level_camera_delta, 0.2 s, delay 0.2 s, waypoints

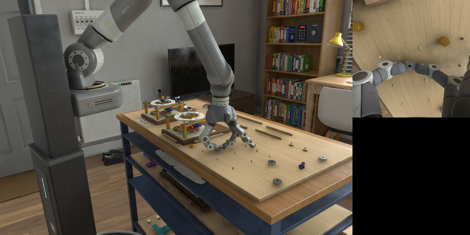R 149 437 981, 0 100 0, 97 0 26, 18, tips 0 -24 158, 30 120 161, 0 17 160, -30 118 162. Base. Camera 461, -1 30 95, 100 5 0

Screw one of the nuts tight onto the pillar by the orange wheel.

R490470510501499499486t500506498i500493505m500491496r500494504 B500500500
